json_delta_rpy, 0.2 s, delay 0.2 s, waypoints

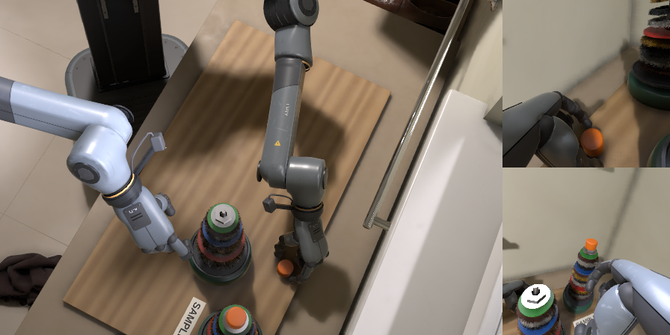R 696 -18 294, -7 40 -91, 100 7 -4, 30, tips 18 15 109, 27 78 109, 6 44 73, -13 40 65. L 750 199 30, 9 -40 -91, -94 -34 5, 29, tips 17 -15 124, 26 -78 125, 6 -44 75, -13 -40 67. Base. Camera 1055 -70 1463, -35 16 -92, 28 96 7

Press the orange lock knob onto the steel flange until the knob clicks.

{"right": {"position": {"x": 2.4, "y": -54.6, "z": 2.2}, "rotation": {"roll": -0.1, "pitch": 0.5, "yaw": -0.1}, "grip": 0.30, "thumb": {"thumb_x": 0.0, "thumb_y": 0.4, "thumb_z": -0.3}, "index": {"index_x": -0.1, "index_y": 0.6, "index_z": -0.2}, "middle": {"middle_x": 0.0, "middle_y": 0.1, "middle_z": 0.7}, "ring": {"ring_x": 0.0, "ring_y": 0.0, "ring_z": 2.0}}, "left": {"position": {"x": 0.4, "y": 0.3, "z": -0.1}, "rotation": {"roll": -0.3, "pitch": 0.3, "yaw": 0.1}, "thumb": {"thumb_x": 0.1, "thumb_y": 0.4, "thumb_z": 0.0}, "index": {"index_x": 0.1, "index_y": 0.2, "index_z": 0.0}, "middle": {"middle_x": 0.0, "middle_y": 0.0, "middle_z": -0.5}, "ring": {"ring_x": -0.2, "ring_y": 0.2, "ring_z": -0.9}}, "base": {"forward": -0.1, "left": 0.0, "turn_left": 0.1}}
